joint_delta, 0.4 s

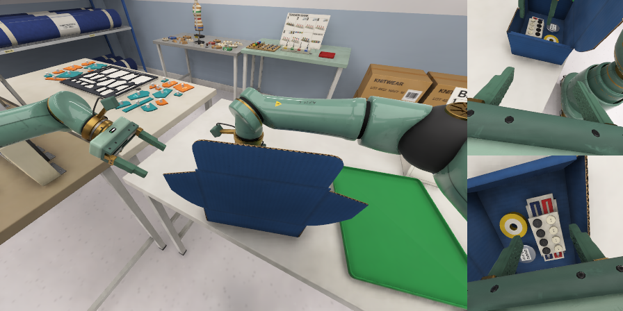R joints 104 6 -100 79 -115 97 -44, 520 19 889, 0 1 -100, 100 -5 0, 70. L joints 98 70 -94 94 -60 81 -107, 487 265 957, -5 -82 -57, -100 6 1, 89. Torso joints 251. Base. Head 7 44. Camera 185 11 1289, 71 9 -69, 13 -99 0

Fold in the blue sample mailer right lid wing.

R538501511502522532484501
